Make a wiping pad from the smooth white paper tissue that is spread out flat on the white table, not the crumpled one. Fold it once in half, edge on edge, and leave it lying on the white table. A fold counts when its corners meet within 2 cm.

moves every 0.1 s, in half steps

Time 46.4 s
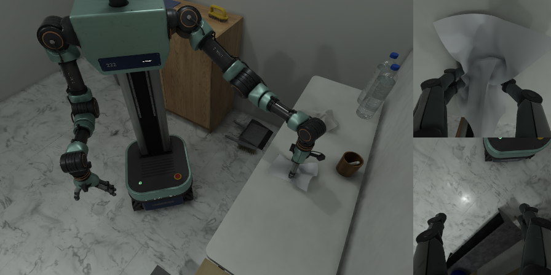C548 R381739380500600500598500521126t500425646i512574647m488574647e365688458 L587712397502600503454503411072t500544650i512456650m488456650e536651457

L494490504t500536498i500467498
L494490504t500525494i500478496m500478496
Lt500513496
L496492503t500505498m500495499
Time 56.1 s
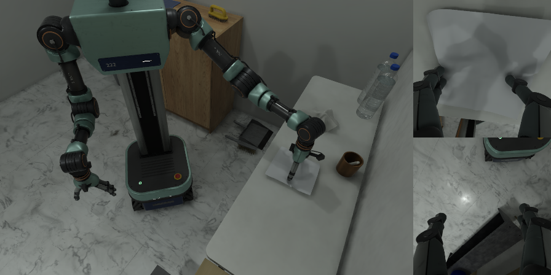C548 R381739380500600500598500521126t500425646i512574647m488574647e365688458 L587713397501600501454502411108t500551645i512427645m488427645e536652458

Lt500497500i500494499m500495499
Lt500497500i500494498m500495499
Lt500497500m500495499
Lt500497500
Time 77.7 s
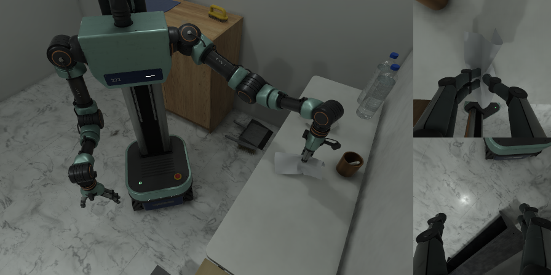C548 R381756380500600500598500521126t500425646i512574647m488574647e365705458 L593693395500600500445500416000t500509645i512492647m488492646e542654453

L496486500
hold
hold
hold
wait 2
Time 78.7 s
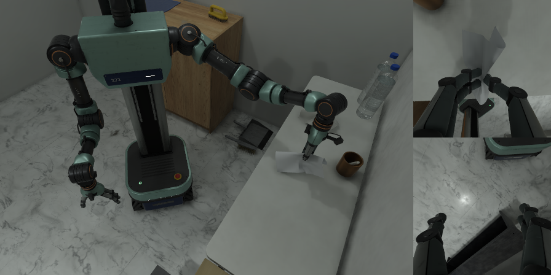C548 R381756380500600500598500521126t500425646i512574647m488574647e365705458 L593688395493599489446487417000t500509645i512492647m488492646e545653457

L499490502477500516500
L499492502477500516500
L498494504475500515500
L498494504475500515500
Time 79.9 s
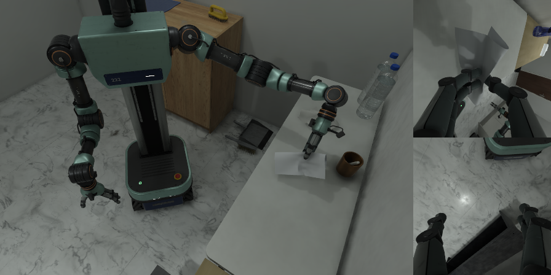C548 R381756380500600500598500521126t500425646i512574647m488574647e365705458 L592687394463574444459433438000t500509645i512492647m488492646e553653477

L498500504478500514500
L497500501477500516500
L497500501478500514500
L497502501479500512500
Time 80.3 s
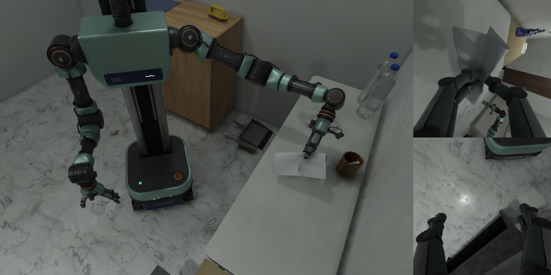C548 R381756380500600500598500521126t500425646i512574647m488574647e365705458 L592687394455558432468419451000t500509645i512492647m488492646e553654479

hold
hold
L495496502500500500500
hold
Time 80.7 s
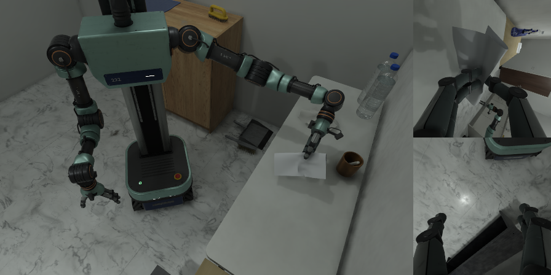C548 R381756380500600500598500521126t500425646i512574647m488574647e365705458 L592687394454555430470416454000t500509645i512492647m488492646e553654479

hold
L499498502
hold
hold
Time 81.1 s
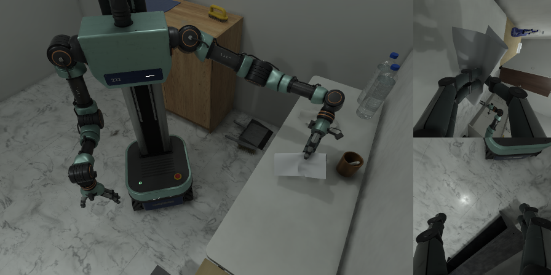C548 R381756380500600500598500521126t500425646i512574647m488574647e365705458 L592687394454555430470416454000t500509645i512492647m488492646e553654479

hold
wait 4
L492488494
L486480487497500501500
L482480483
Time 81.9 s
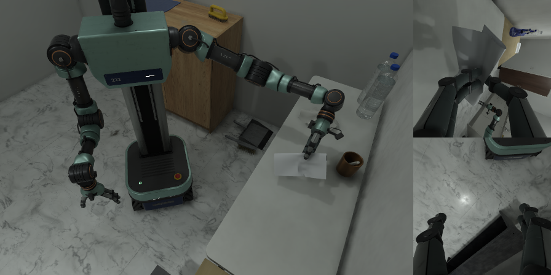C548 R381756380500600500598500521126t500425646i512574647m488574647e365705458 L591685391454554429470416455000t500509645i512492647m488492646e553654479

L481484480496500503500
L482488478496500503500
L481490475495500502500
L479492475495500502500
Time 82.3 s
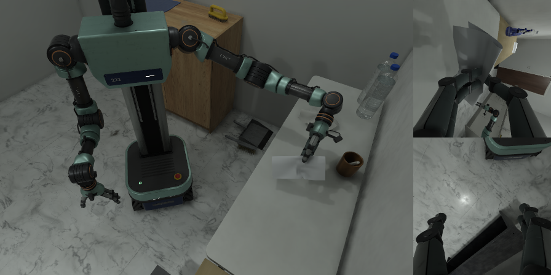C548 R381756380500600500598500521126t500425646i512574647m488574647e365705458 L587683386453551428472414457000t500509645i512492647m488492646e552656477

L478494476496500503500
L479494475496500503500
L481496475
L481498475497500501500
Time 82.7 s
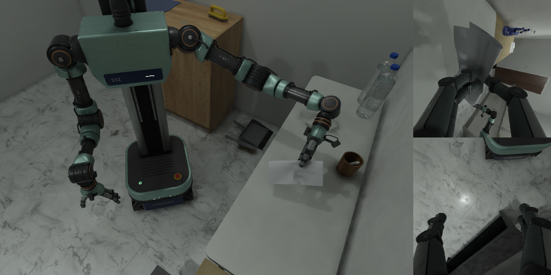C548 R381756380500600500598500521126t500425646i512574647m488574647e365705458 L583683380452549427473413459000t500509645i512492647m488492646e550657475

L478500476497500501500
L480502477497500501500
L481506480
L490512493
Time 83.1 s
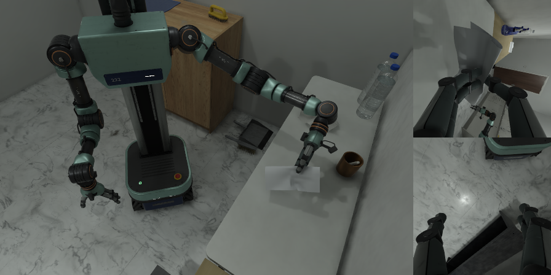C548 R381756380500600500598500521126t500425646i512574647m488574647e365705458 L579684376452548426474412460000t500509645i512492647m488492646e549659472

L500518509501500498500
L508520521504500497500
L510516527504500497500
L510512527504500497500
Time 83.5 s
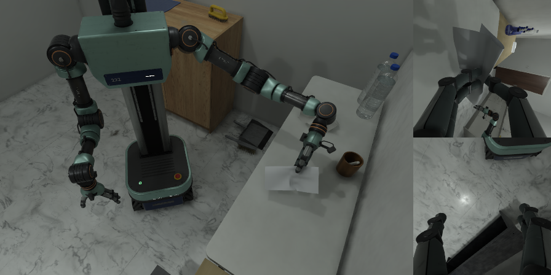C548 R381756380500600500598500521126t500425646i512574647m488574647e365705458 L581689380452550427473413458000t500509645i512492647m488492646e549660474

L511510527504500497500
L511510527504500497500
L510512527
L510512527504500497500
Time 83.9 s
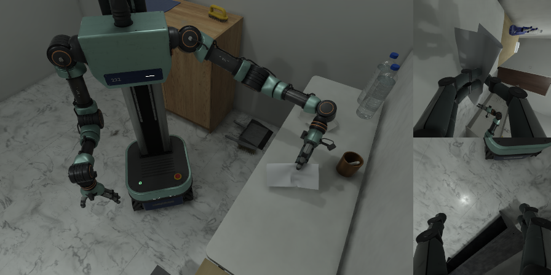C548 R381756380500600500598500521126t500425646i512574647m488574647e365705458 L584692385453552429471415457000t500509645i512492647m488492646e550660477

L510514527
L510512527504500497500
L510514527504500497500
L509514524504500497500
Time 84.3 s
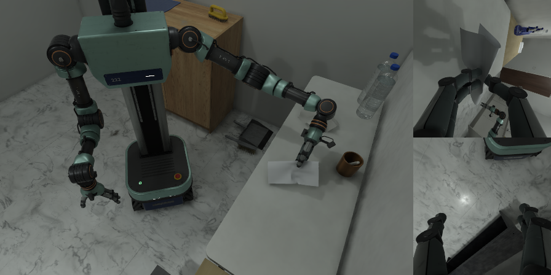C548 R381756380500600500598500521126t500425646i512574647m488574647e365705458 L587696390454555430470416454000t500509645i512492647m488492646e551659480

L506512520503500499500
L503506512
hold
hold
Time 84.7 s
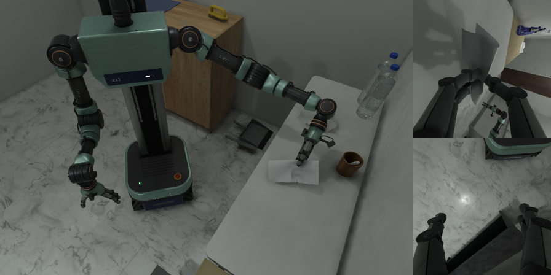C548 R381756380500600500598500521126t500425646i512574647m488574647e365705458 L588697392454556431470417453000t500509645i512492647m488492646e551659480

hold
hold
hold
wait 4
L502502510501500498500
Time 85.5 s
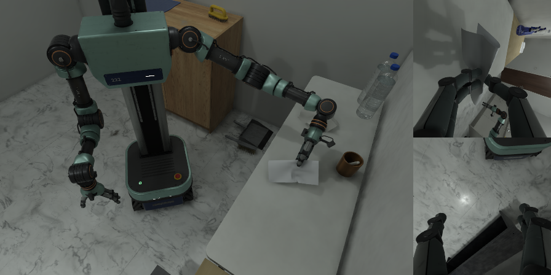C548 R381756380500600500598500521126t500425646i512574647m488574647e365705458 L588697392454556431470417453000t500509645i512492647m488492646e551659480

L505508518504500497500
L506512520
L506512520504500497500
L507512519504500497500
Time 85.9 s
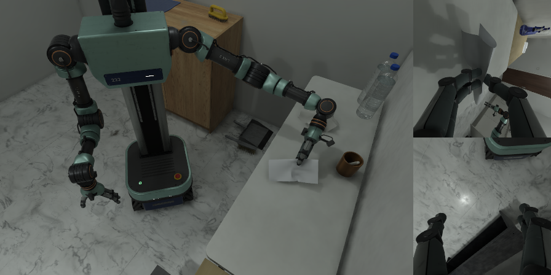C548 R381756380500600500598500521126t500425646i512574647m488574647e365705458 L590700396455558432468418452000t500509645i512492647m488492646e551659482

L508512521504500497500
L508512521504500497500
L507512519504500495500
L507512519506500496500
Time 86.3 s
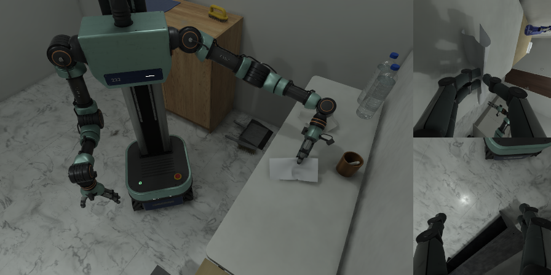C548 R381756380500600500598500521126t500425646i512574647m488574647e365705458 L592703400457561434466421449000t500509645i512492647m488492646e551659483

L507512519506500496500
L507512519507500494500
L504514520507500494500
L505514518509500495500
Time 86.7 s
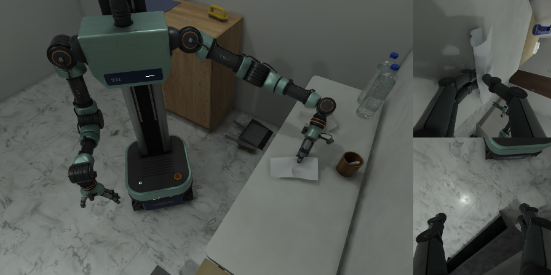C548 R381756380500600500598500521126t500425646i512574647m488574647e365705458 L594706403458565436464424446000t500509645i512492647m488492646e552659484

L505512518509500495500
L506512516510500494500
L504510515508500493500
L502504510504500495500
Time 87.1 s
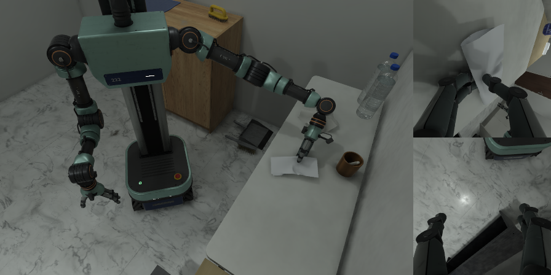C548 R381756380500600500598500521126t500425646i512574647m488574647e365705458 L596710407462571441461430441000t500509645i512492647m488492646e552659484

hold
hold
hold
hold
Lt500513500
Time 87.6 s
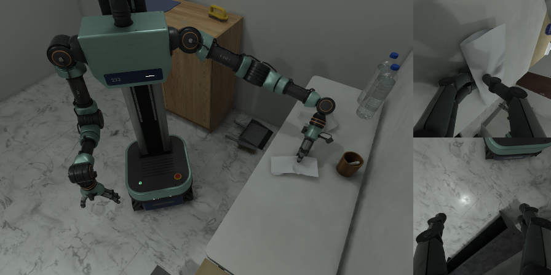C548 R381756380500600500598500521126t500425646i512574647m488574647e365705458 L596711407462572442460431440000t500509645i512492647m488492646e552658485

hold
Lt500514500
Lt500513500
Lt500509500
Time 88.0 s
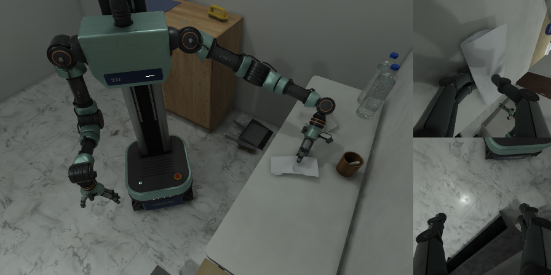C548 R381756380500600500598500521126t500425646i512574647m488574647e365705458 L596711407462572442460430440019t500527646i512492647m488492646e552658484

hold
hold
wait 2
L501498507509500495500
L503498512516500490500
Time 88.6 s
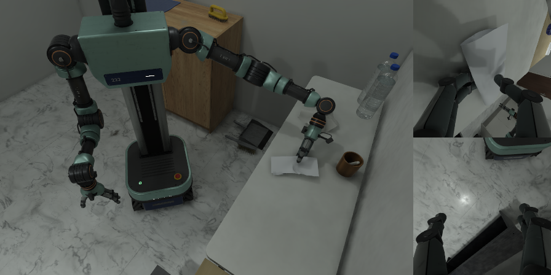C548 R381756380500600500598500521126t500425646i512574647m488574647e365705458 L596711408463574444460432438022t500530646i512492647m488492646e552658484

L505494513519500487500
L506494516520500485500
L505494513520500485500
L503496512519500487500
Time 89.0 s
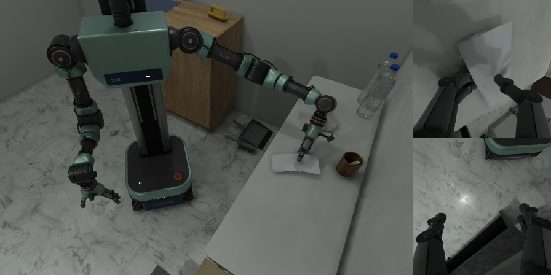C548 R381756380500600500598500521126t500425646i512574647m488574647e365705458 L598711411471585455453447429022t500530646i512492647m488492646e552657486

L504496511519500487500
L504494511519500487500
L502494510519500487500
L502494510521500488500
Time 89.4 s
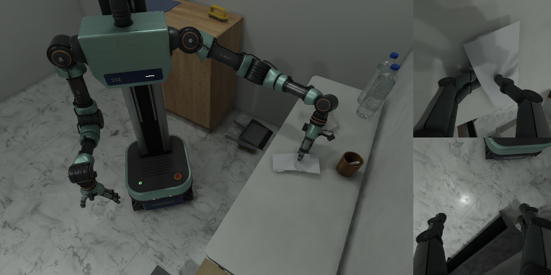C548 R381756380500600500598500521126t500425646i512574647m488574647e365705458 L599711413480593468449462423022t500530646i512492647m488492646e552657485

L502492510519500487500
L501492507517500488500
L499494506510500494500
hold
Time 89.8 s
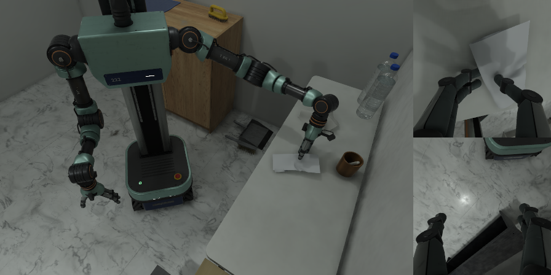C548 R381756380500600500598500521126t500425646i512574647m488574647e365705458 L600710415487597479447475419022t500530646i512492647m488492646e552658483

hold
hold
hold
hold
L497498501
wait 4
Li500491499m500491499
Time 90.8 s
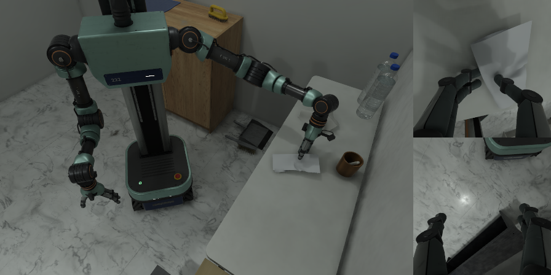C548 R381756380500600500598500521126t500425646i512574647m488574647e365705458 L600710415487597479447475419022t500530646i512492647m488492646e552658483

hold
Li500490500m500490500
Li500488501m500488501
Li500487501m500487501
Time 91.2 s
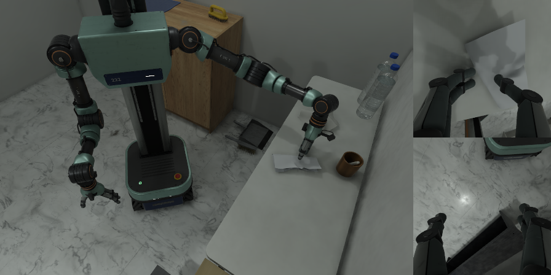C548 R381756380500600500598500521126t500425646i512574647m488574647e365705458 L600710415487597479447475419035t500530646i512478646m488478646e552658483

Li500488501m500488501
Li500493500
hold
hold
hold
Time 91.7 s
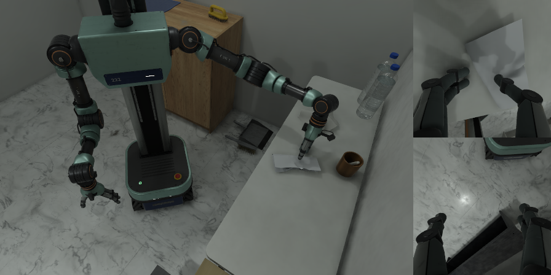C548 R381756380500600500598500521126t500425646i512574647m488574647e365705458 L600710415487597479447475419044t500530646i512470647m488469647e552658483

L497484501506500496500
L497470501512500493500
L496460494514500489500
L496456489517500488500
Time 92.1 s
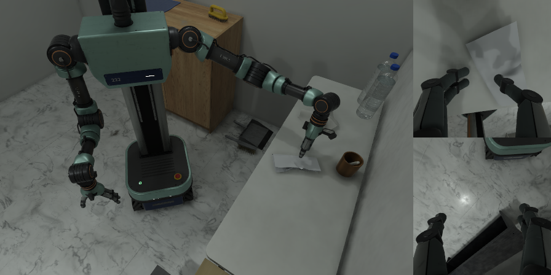C548 R381756380500600500598500521126t500425646i512574647m488574647e365705458 L600705414491599486446484418044t500530646i512469647m488469647e551658480

L495456482516500490500
L497460474513500491500
L497462468512500493500
L498468466510500494500
